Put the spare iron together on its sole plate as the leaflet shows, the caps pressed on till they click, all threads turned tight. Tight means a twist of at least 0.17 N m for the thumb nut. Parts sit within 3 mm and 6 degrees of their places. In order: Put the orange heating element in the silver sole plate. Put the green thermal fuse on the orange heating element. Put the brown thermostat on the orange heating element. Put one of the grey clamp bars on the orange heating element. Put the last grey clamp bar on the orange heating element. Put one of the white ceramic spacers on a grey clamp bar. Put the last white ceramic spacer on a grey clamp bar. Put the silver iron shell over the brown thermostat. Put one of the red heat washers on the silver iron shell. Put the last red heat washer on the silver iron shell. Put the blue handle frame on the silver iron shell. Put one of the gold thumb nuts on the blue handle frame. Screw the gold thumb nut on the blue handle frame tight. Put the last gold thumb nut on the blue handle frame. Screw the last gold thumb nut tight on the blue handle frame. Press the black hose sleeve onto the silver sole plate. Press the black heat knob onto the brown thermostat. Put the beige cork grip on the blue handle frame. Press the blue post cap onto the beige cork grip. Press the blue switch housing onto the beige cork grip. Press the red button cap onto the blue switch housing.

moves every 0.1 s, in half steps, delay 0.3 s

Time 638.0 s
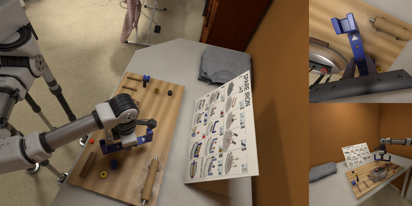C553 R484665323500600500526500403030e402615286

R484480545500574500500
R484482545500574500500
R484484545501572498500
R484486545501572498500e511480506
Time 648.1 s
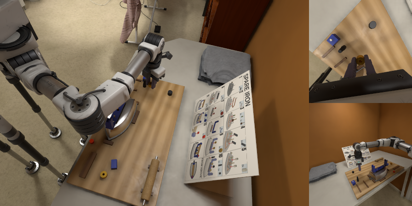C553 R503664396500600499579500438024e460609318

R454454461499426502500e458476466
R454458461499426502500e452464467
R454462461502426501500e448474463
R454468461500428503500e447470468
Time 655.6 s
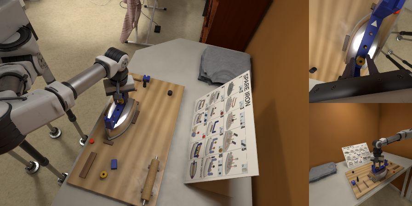C553 R473664369499600500409499459032e422591296

R500500500500386500500
R500500500500384500500
R500500500500384500500
R500500500501386498500
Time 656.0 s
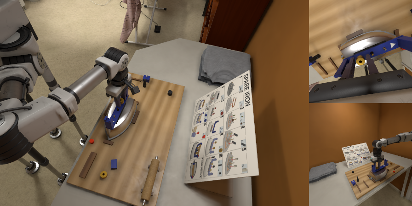C553 R473664370499600500466499406032e424598294

R501500498501386498500
R500500500500386500500
R500500500500386500500
R500502500500386500500
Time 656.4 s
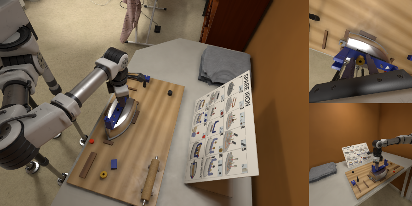C553 R473664369500600500545500411032e424605293

R500502500500386500500e507532500
R500500500500384500500
R500500500500384500500
R500500500500386500500
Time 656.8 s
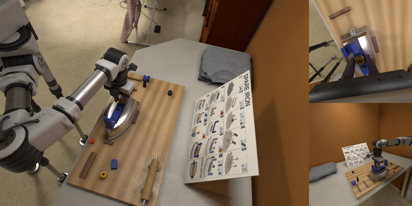C553 R473664369499600500596501470032e425610293

R500500500500386500500
R500500500500386500500
R500500500500386500500e498492499
R500500500500386500500e497484498
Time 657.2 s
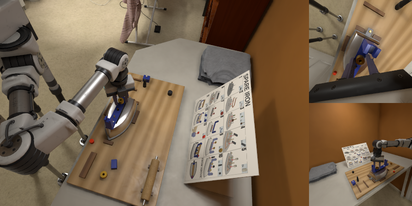C553 R473664369499600500587501549032e426615293

R498500499500386500500
R500500500500386500500
R500502500500386500500
R500500500500384500500
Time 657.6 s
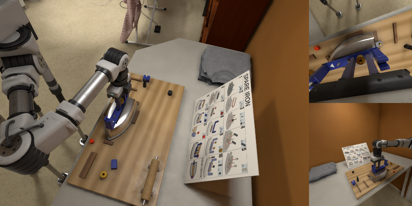C553 R473664369499600500525500597032e426615293

R500500500500392500500
R500500500500430500500
R500500500500472500500
hold
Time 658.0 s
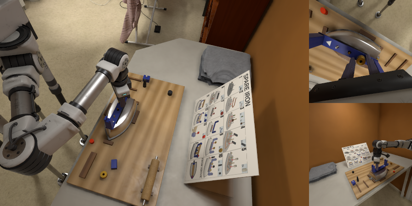C553 R473664369499600500447500585032e427618293

R500500500500500500482
hold
hold
hold
hold
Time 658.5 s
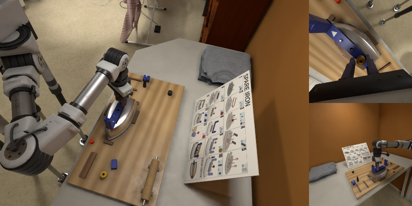C553 R473664369499600500431499572032e427620293

hold
R501500498500508500500
R501500498500546500500
R501500498500588500500
R501500498500612500500
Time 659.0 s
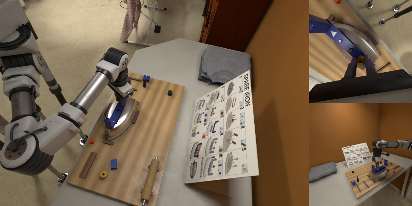C553 R473664370499600500431499572023e427620293

R501500498499618502500e497486498
R501500498499618502500
R501498498499618502500
R501498498500618500500
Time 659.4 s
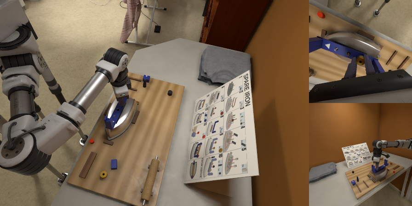C553 R473664370499600500473499596023e426617293

R502498497499618502500
R502498497499618502500
R502498497497618500500
R501498498497618500500
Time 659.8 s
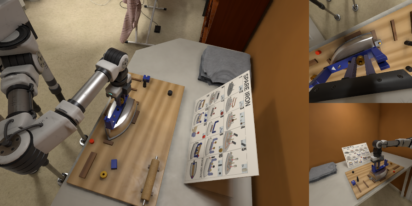C553 R473664370499600501552500585022e426614293

R501498498497618500500
R500498497499618502500
R500498497499618502500
R500498497499618502500
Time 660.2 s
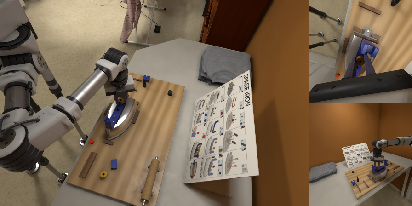C553 R473664370499600501598501520022e425608293

R500498497499618502500
R500498497499618502500
R500498497499616502500
R500498497499616502500
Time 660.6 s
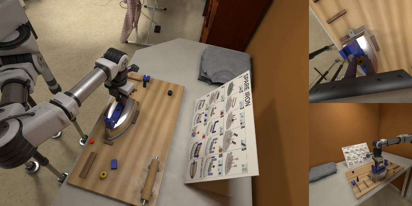C553 R473664370500600501582500442022e424602293

R498498499499618502500
R498498499499618502500
R498498499499618502500e498488506
R498498499500616503500e499504502
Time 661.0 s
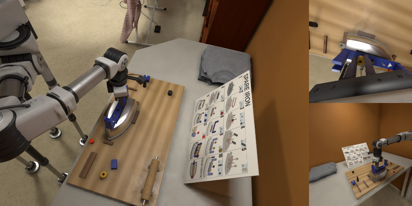C553 R473664370500600500514500401022e423595295

R500498500500616503500
R500498500499616502500e502494501
R500498500500616500500e501506498
R500498500500616500500
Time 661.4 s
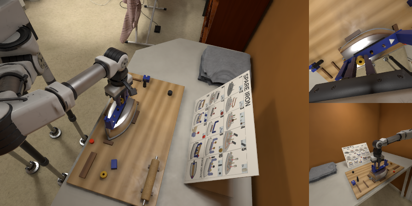C553 R473664369500600500437500423022e422592296

R500498500499608502500e498474509
R500498500499572502500
hold
hold
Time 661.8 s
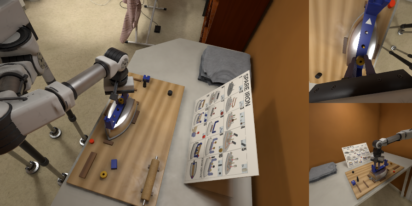C553 R473664369499600500400499493022e422590296

R500498500500500500500
hold
hold
hold
hold
R500496500
hold
hold
R502496501500500500510
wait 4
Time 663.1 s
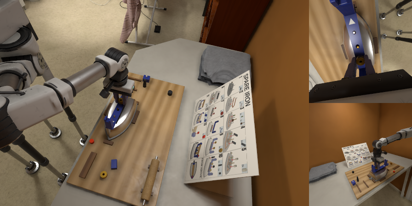C553 R473664369499600500403499525022e422588297

R498500499
R498500499500476500500
R500500500500432500500
R500500500500398500500
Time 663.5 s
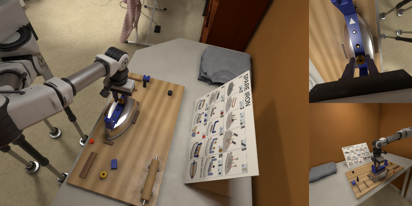C553 R473663370499600500403499525032e422588297

R500500500500386500500
R500500500500384500500e508544489
R500500500500384500500
R500502500500384500500
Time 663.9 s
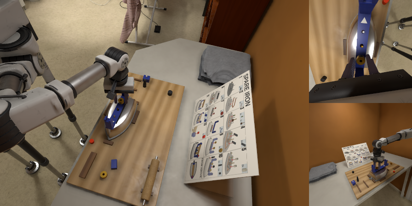C553 R473663369499600500401499485032e422591296

R500500500500384500500
R500500500500382500500
R500500500500384500500
R500500500500384500500
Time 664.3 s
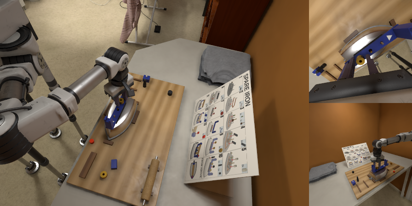C553 R473664369499600500443499418032e424599294

R500500500500384500500
R500500500500384500500e505534496
R500500500500384500500
R500500500500384500500
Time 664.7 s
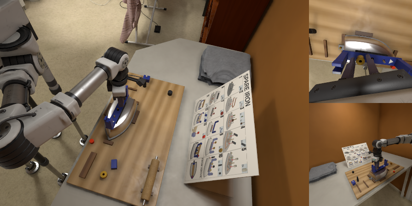C553 R473663369499600500522500402032e425605293

R500500500500384500500
R500500500500384500500
R500500500502384501500
R500500500502384501500
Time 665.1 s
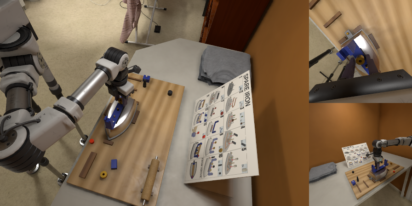C553 R473663370499600500586500449032e426611293

R498500499500384500500
R500500500501384498500e502514501
R500500500500384500500e497488498
R500500500500384500500
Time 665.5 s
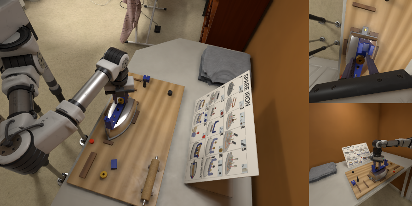C553 R473663370499600500596501528032e426615293

R498500499500384500500
R500500500500384500500
R500500500500384500500e500492500
R500500500500382500500e499478502
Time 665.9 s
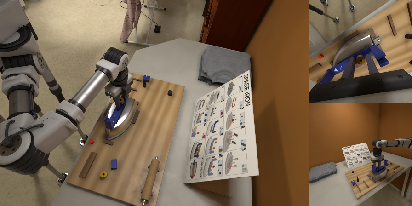C553 R473663369499600500545501589032e426615293

R500500500500384500500
R500502500500408500500
R500500500500452500500
R500500500500486500500
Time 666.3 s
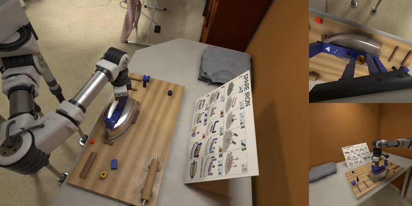C553 R473663369499600500465500594032e426615293

hold
R500500500500500500482
hold
hold
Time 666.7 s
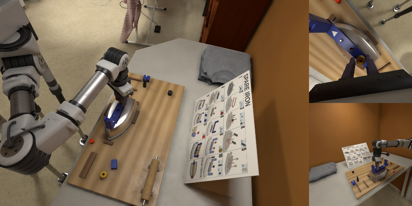C553 R473663369499600500430499572032e427616293

hold
hold
hold
R501500498500526500500
R501500498500568500500
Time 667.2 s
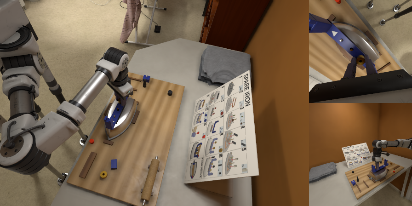C553 R473663370499600500430499571024e427616293

R501500498500602500500
R501500498500616500500
R501500498500602500500
R501500498500572500500
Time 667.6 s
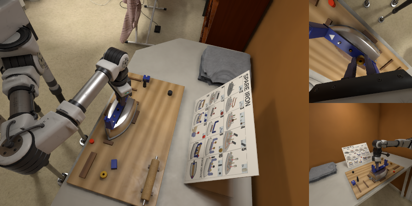C553 R473663370499600500446499584024e426615293

R501500498500548500500
R501500498500540500500
R501500498500540500500
R501500498500540500500
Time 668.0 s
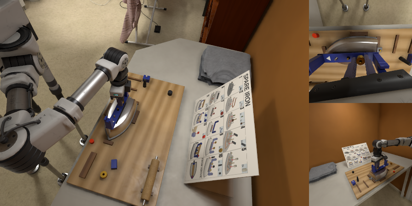C553 R473663370499600500510500599024e425611293

R501500498499556502500
R501500498499584502500
R501500498500608500500
R501500498498616499500
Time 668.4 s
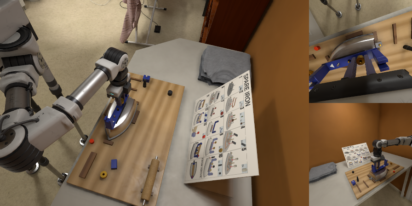C553 R473664370499600500537500593024e425609293

R501500498498618499500
R501500498500618500500
R501500498500618500500e495472504
R501500498499616502500
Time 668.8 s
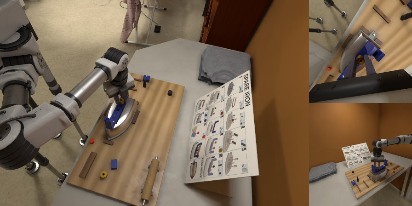C553 R473664370499600500587501549024e424604293

R501500498499616502500
R501500498500616500500
R500500500498616499500
R500500500498616499500
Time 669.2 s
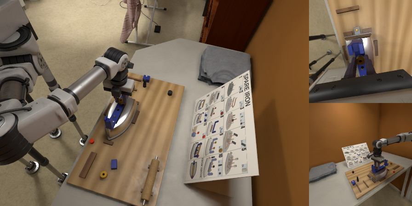C553 R473664370499600500595501470024e423598294

R500498500500616500500e499492504
R501498498500616500500e502506501
R501498498499616502500
R500498500499618502500e504502501
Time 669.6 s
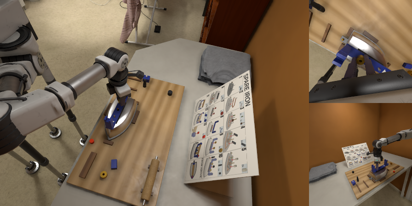C553 R473664370499600500543500410023e422591296

R500498500499618502500e503502500
R500498500499616502500e503502500
R500498500499616502500e503504500
R501498498499616502500
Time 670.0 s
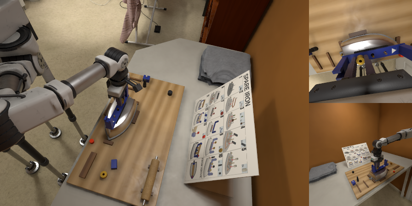C553 R473664370499600500464500407022e422591296

R500498500499616502500e498474509
R500498500499616502500
R500498500499592502500
R500498500499548502500
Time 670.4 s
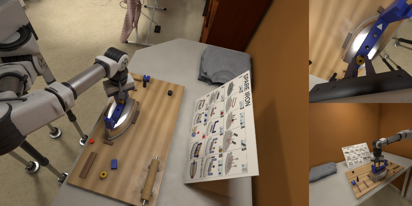C553 R473664370499600500407499463022e422591296

hold
hold
R500498500500500500510
hold
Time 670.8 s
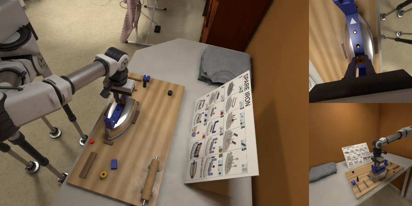C553 R473664369499600500403499523022e421585298

hold
hold
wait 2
R500500500500492500500
R500500500500456500500
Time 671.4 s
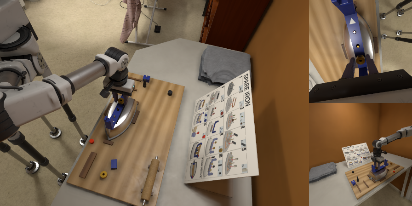C553 R473663370499600500403499524032e421585298

R500500500500414500500e505536486
R500502500500390500500
R501502498500384500500
R500500500500384500500
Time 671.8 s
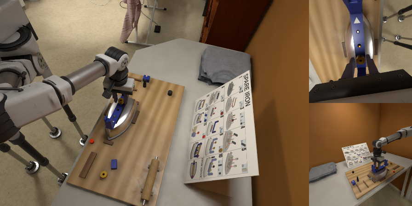C553 R473663370499600500400499504032e421586298

R500500500500384500500
R500500500500384500500
R500500500500384500500e506538492
R500500500500384500500
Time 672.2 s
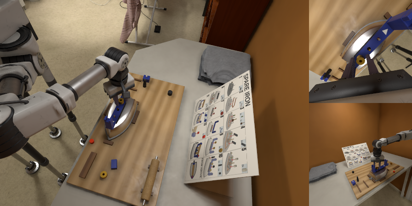C553 R473663370499600500428499430032e423594295

R500500500500384500500
R500500500500386500500
R500500500500386500500
R500500500501384498500
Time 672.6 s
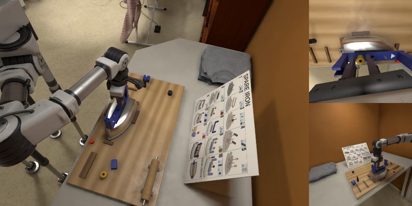C553 R473663369499600500502500400032e424601294

R500500500501384498500
R500500500500384500500
R500500500500384500500e507530500
R500500500500384500500
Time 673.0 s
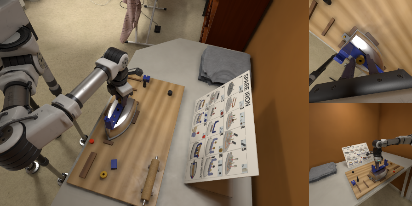C553 R473663369500600500574500433032e425607293

R500500500500384500500
R500500500500384500500
R500500500500386500500
R498502499500386500500
